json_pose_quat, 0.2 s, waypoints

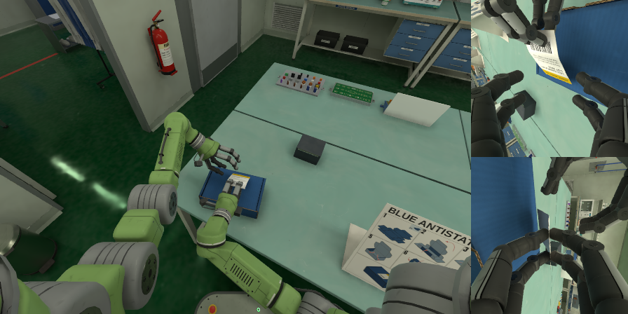R 503 1 980, 90 -27 -34, 32 -10 94, 0, tips 18 -7 146, 18 7 146, -18 7 147, -18 -6 146. L 583 27 994, -20 -69 -69, 18 67 -72, 69, tips 18 43 146, 18 -43 146, -18 -42 147, -18 43 147. Base. Head 0 52. Camera 110 1 1657, 62 0 -79, 0 -100 0
{"right": {"position": [0.503, 0.001, 0.980], "rotation": [0.461, 0.655, 0.490, 0.344], "gripper": 0.000, "thumb": [0.018, -0.007, 0.146], "index": [0.018, 0.007, 0.146], "middle": [-0.018, 0.007, 0.147], "ring": [-0.018, -0.006, 0.146]}, "left": {"position": [0.583, 0.027, 0.994], "rotation": [0.058, -0.126, -0.911, 0.389], "gripper": 0.069, "thumb": [0.018, 0.043, 0.146], "index": [0.018, -0.043, 0.146], "middle": [-0.018, -0.042, 0.147], "ring": [-0.018, 0.043, 0.147]}, "base": [0.000, 0.000, 0.000], "head": [0.001, 0.902]}

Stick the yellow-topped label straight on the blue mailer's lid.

{"right": {"position": [0.503, 0.002, 0.981], "rotation": [0.460, 0.655, 0.490, 0.345], "thumb": [0.018, -0.004, 0.145], "index": [0.018, 0.002, 0.144], "middle": [-0.018, 0.000, 0.143], "ring": [-0.018, 0.001, 0.144]}, "left": {"rotation": [0.059, -0.125, -0.912, 0.387], "gripper": 0.070, "thumb": [0.018, 0.043, 0.147], "middle": [-0.018, -0.043, 0.147]}, "head": [0.003, 0.902]}
